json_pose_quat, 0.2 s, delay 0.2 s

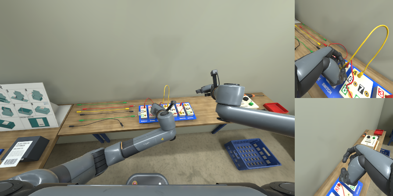R 542 -305 234, 59 40 -70, 42 -89 -16, 7, tips 17 29 108, 25 63 109, 6 44 75, -13 40 66. L 534 -96 75, 55 -46 -70, -53 -84 13, 0, tips 16 -37 108, 24 -50 108, 6 -44 71, -13 -40 63. Base. Head 0 48. Camera 128 -1 625, 67 0 -74, 0 -100 0
{"right": {"position": [0.542, -0.305, 0.234], "rotation": [0.155, -0.906, -0.173, -0.354], "gripper": 0.007, "thumb": [0.017, 0.029, 0.108], "index": [0.025, 0.063, 0.109], "middle": [0.006, 0.044, 0.075], "ring": [-0.013, 0.040, 0.066]}, "left": {"position": [0.534, -0.096, 0.075], "rotation": [0.164, 0.892, -0.235, 0.351], "gripper": 0.000, "thumb": [0.016, -0.037, 0.108], "index": [0.024, -0.050, 0.108], "middle": [0.006, -0.044, 0.071], "ring": [-0.013, -0.040, 0.063]}, "base": [0.000, 0.000, 0.000], "head": [-0.001, 0.836]}

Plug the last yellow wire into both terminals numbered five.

{"right": {"position": [0.542, -0.304, 0.234], "index": [0.025, 0.062, 0.109]}, "left": {"position": [0.535, -0.095, 0.067], "rotation": [0.163, 0.892, -0.235, 0.351], "thumb": [0.019, -0.048, 0.102], "index": [0.023, -0.042, 0.102], "middle": [0.006, -0.044, 0.067], "ring": [-0.013, -0.040, 0.059]}}
